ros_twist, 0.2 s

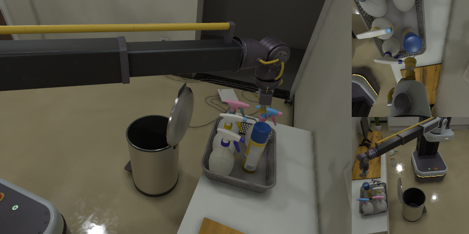R 647 -793 632, 9 -11 -99, 12 -99 12, 40. Camera 21 -761 1051, 72 30 -62, 39 -92 2

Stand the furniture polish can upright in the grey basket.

twist: {linear: {x: -0.050, y: 0.066, z: 0.073}, angular: {x: -0.53, y: -0.41, z: 0.00}}
gripper: {position: 0.040}
